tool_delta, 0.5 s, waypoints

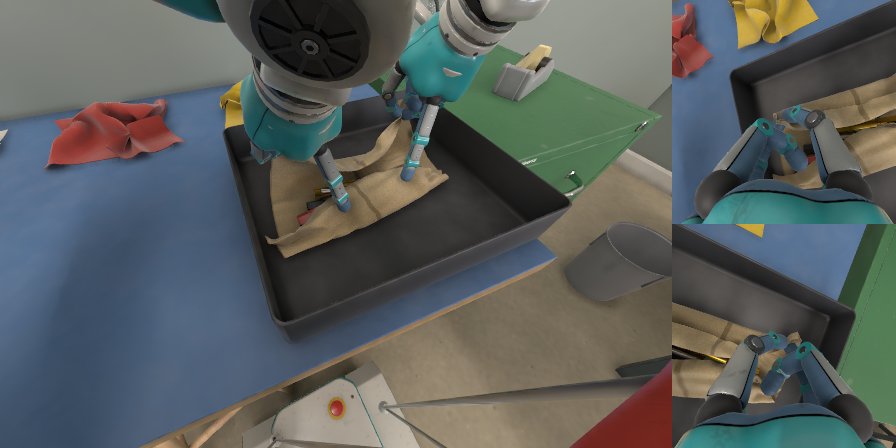R 90 181 343, -23 85 47, 97 21 8, 0, tips 0 -3 121, -17 0 79, 0 10 124, -99 0 106. L -58 174 258, -26 77 59, 71 -26 65, 0, tips 0 7 122, -17 0 79, 0 -7 121, -99 0 106. Base. Head -26 52. Camera 253, 0 78 62, 100 0 0

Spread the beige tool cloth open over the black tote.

R510494501t500503498i500500500m500494497r500500500 L509504504500500500499t500496498i500500500m500510494r500500500 B500500500
